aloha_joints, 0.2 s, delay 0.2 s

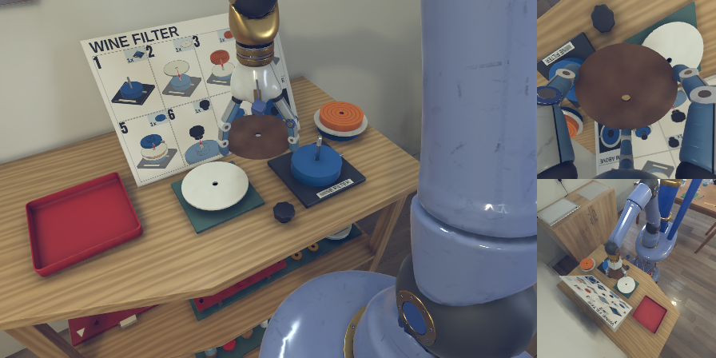R joints 19 18 8 108 -3 55 -33, 472 -93 137, 0 -1 -100, 92 40 0, 129, tips 0 -73 148, 62 36 148, -62 35 148. Torso joints 454. Base. Camera 64 228 526, 54 -46 -70, -65 -76 0
[0.330, 0.307, 0.132, 1.876, -0.056, 0.960, -0.584, 0.90, 0.000, -0.073, 0.148, 0.062, 0.036, 0.148, -0.062, 0.035, 0.148, 0.454, 0.000, 0.000, 0.000]

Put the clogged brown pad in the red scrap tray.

[0.137, 0.401, 0.180, 1.765, -0.086, 0.979, -0.336, 0.80, 0.000, -0.063, 0.149, 0.050, 0.027, 0.150, -0.050, 0.029, 0.151, 0.454, 0.000, 0.000, 0.000]
